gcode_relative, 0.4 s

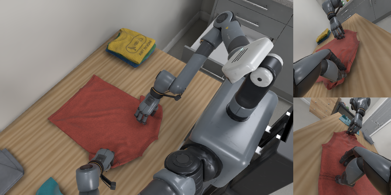R 368 -53 797, 1 0 -100, 19 98 0, 40, tips 17 18 123, 26 75 125, 6 75 125, -15 75 121. L 372 236 807, 2 -5 -100, -31 95 -6, 0, tips 16 -38 124, 24 -52 125, 6 -49 124, -13 -47 121. Base. Camera 79 460 1864, 28 -47 -83, -82 -57 4

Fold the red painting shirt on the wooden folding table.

T1 G91 G1 X0.0 Y0.0 Z0.0 A0.0 B0.0 C0.0 S40.0
T1 M100 (thumb) 0.2 0.6 1.1
T2 G91 G1 X-3.6 Y9.6 Z0.7 A0.4 B0.4 C-4.0 S0.0
